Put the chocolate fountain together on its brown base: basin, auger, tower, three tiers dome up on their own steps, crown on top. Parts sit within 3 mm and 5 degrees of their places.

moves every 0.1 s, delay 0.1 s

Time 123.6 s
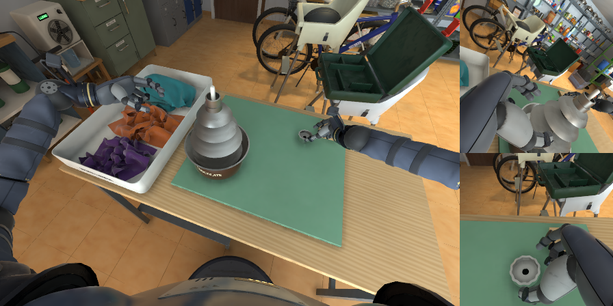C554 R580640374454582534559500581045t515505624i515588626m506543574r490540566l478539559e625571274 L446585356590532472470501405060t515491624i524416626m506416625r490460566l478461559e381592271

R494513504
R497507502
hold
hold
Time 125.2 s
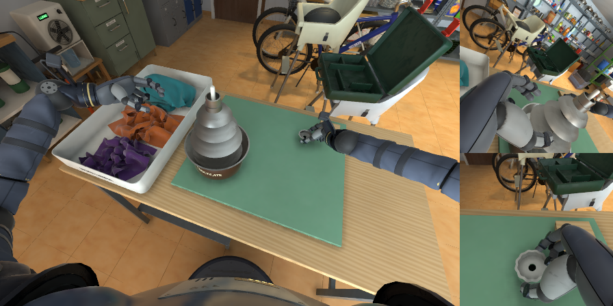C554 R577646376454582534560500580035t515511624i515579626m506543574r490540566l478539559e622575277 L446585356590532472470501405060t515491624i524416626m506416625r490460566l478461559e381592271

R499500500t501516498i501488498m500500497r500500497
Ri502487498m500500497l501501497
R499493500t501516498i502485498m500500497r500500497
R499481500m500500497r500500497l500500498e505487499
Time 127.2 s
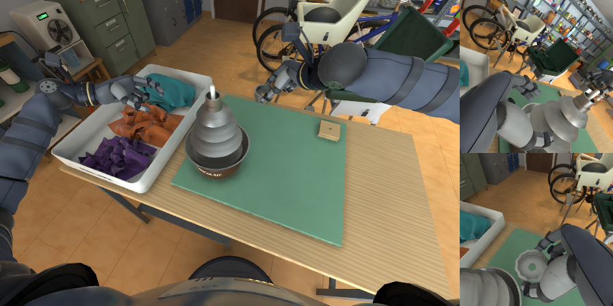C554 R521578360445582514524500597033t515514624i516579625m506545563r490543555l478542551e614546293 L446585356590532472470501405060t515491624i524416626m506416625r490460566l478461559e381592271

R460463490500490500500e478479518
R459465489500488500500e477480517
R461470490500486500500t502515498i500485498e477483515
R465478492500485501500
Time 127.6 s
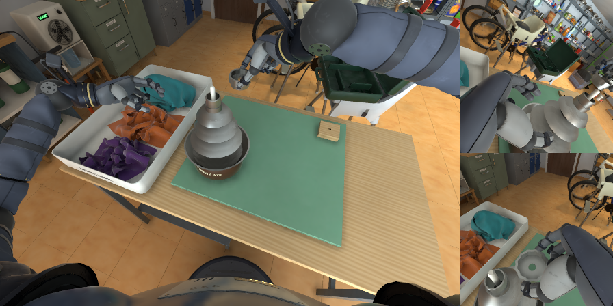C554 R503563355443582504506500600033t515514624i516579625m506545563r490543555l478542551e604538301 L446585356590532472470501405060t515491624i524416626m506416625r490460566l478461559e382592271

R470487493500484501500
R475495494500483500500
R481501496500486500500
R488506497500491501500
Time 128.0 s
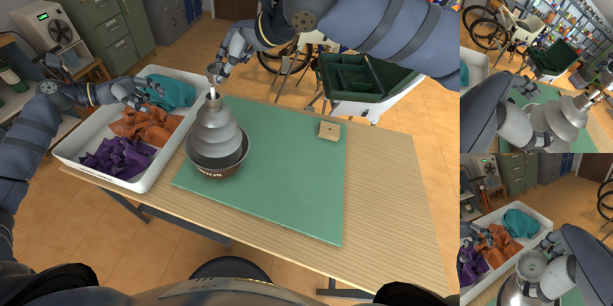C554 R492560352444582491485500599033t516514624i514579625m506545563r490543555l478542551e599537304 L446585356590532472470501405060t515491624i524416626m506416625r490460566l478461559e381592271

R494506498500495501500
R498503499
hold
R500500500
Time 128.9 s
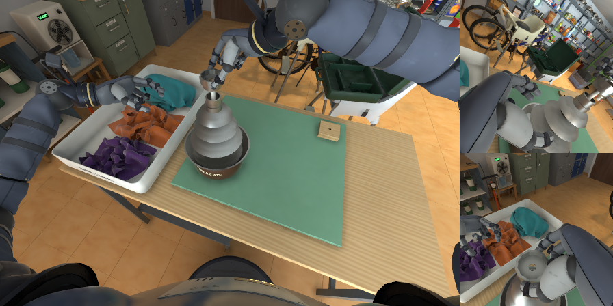C554 R490565352444582488478499598033t516514624i514579625m506545563r490543555l478542551e597542306 L446585356590532472470501405060t515491624i524416626m506416625r490460566l478461559e381592271

R500514499
R500511500t500515498i502485498
R500512500
R500512500
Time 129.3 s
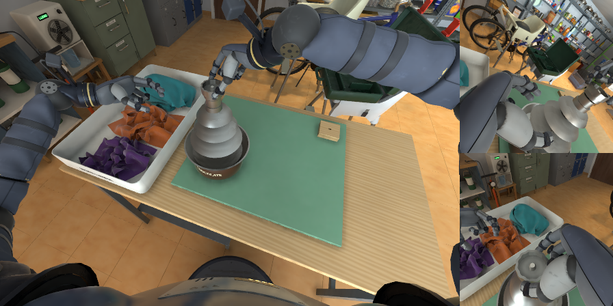C554 R490571351444582488478499598033t515514624i514579625m506545563r490543555l478542551e598544306 L446585356590532472470501405060t515491624i524416626m506416625r490460566l478461559e381592271

R500509500
R500504500
hold
hold
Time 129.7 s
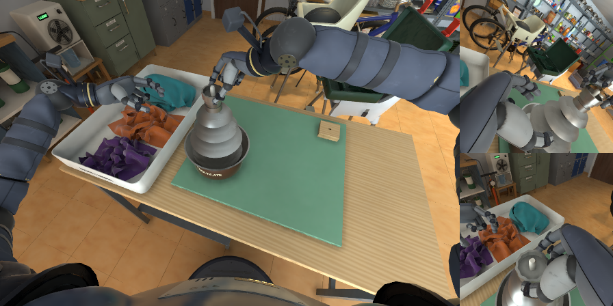C554 R489575352444582488478499598033t515514624i515579625m506545563r490543555l478542551e598546306 L446585356590532472470501405060t515491624i524416626m506416625r490460566l478461559e381592271

Rt500508499i501492499
Rt499500500i500499500
Rt500498500i500502500
Rt500497500i500503500
Rt500497500i500504500
Rt500493500i500507500m500499503r500499502l500499501
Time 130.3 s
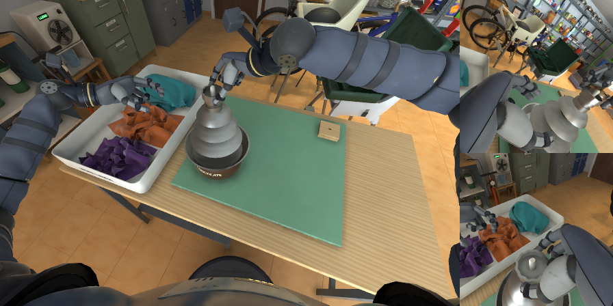C554 R490575351444582488478499598037t515511624i515582625m506545563r490543555l478542551e598546306 L446585356590532472470501405060t515491624i524416626m506416625r490460566l478461559e381592271

Rt500494500m500499506r500496503l501497503
Rt500496500r500499505l500499504
Rm500500506r500499504l500499503
Rm500500506r500500507l500501504
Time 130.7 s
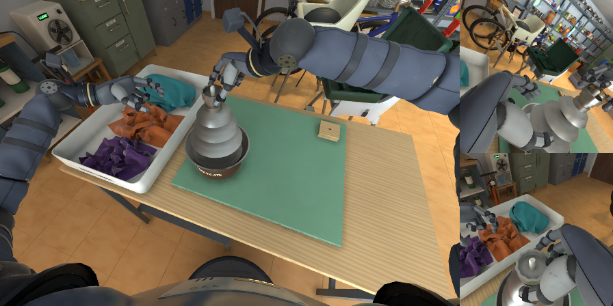C554 R490575351444582488478499598046t515505624i515588625m506544568r490541560l478540554e598546306 L446585356590532472470501405060t515491624i524416626m506416625r490460566l478461559e381592271

R503496500r500499505l501499504
R508489501r500500504l501499504
R513482503m500500501
R517478504r500500501
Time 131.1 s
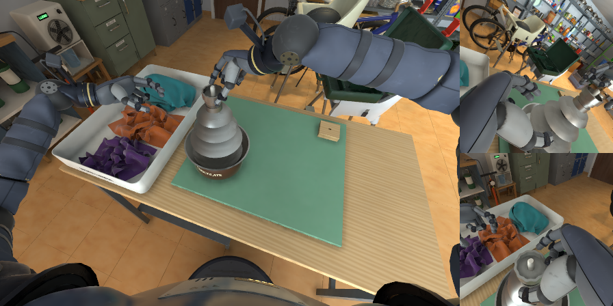C554 R492572352444582488478499598046t515505624i515588625m506544573r490540565l479539559e600544304 L446585356590532472470501405060t515491624i524416626m506416625r490460566l478461559e381592271

R522479505
R529483509
R534487512e519497486
R536490513e519497485
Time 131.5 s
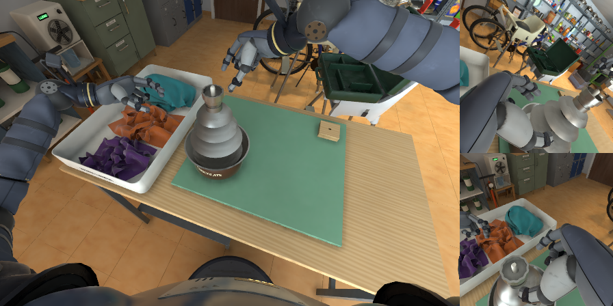C554 R501564354444582488479499598046t515505624i515588625m506544574r490540566l479539559e605542301 L446585356590532472470501405060t515491624i524416626m506416625r490460566l478461559e382592271

R532493511
R523496508
R513498505
R505499503
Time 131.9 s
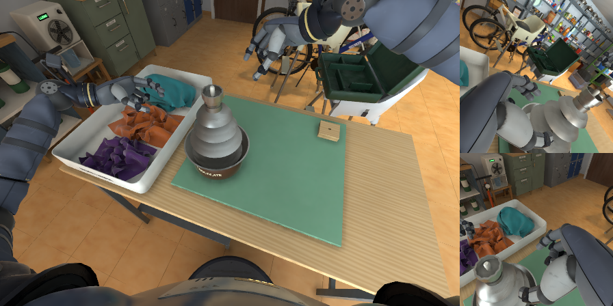C554 R514561359444582488478499598046t515505624i515588625m506544574r490540566l479539559e611542296 L446585356590532472470501405060t515491624i524416626m506416625r490460566l478461559e381592271

R501500501
hold
hold
hold
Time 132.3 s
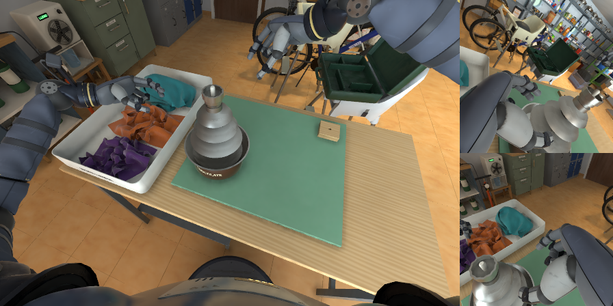C554 R515561360444582488478499598046t515505624i515588625m506544574r490540566l479539559e611542295 L446585356590532472470501405060t515491624i524416626m506416625r490460566l478461559e381592271

hold
hold
hold
hold
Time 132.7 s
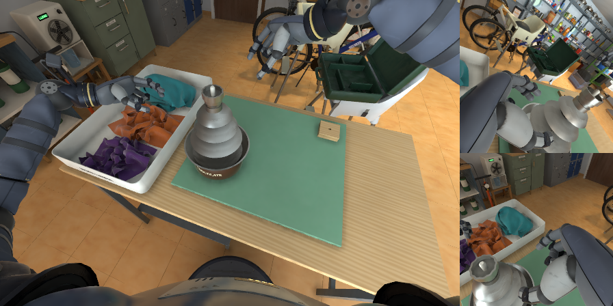C554 R515561360444582488478499598046t515505624i515588625m506544574r490540566l479539559e611542295 L446585356590532472470501405060t515491624i524416626m506416625r490460566l478461559e381592271

hold
hold
hold
hold
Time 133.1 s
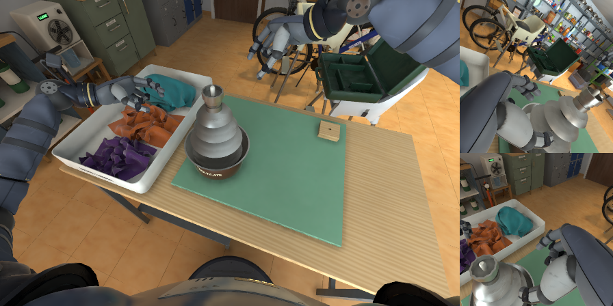C554 R515561360444582488478499598046t515505624i515588625m506544574r490540566l479539559e611542295 L446585356590532472470501405060t515491624i524416626m506416625r490460566l478461559e381592271

done
